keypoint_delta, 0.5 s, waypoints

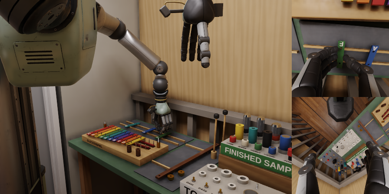R 131 65 679, 0 100 0, -4 0 100, 126, tips 0 -75 145, 23 74 147, 0 74 147, -23 74 147. L 67 479 1272, 1 100 0, -69 0 72, 13, tips 0 16 145, 23 -14 147, 0 -15 146, -23 -14 146. Base. Camera 531, -1 24 97, 100 3 0

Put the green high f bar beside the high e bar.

R500500500501500500501500500 L501521502498501502503500495t500501501i500500500m500500500r500500500 B500500500
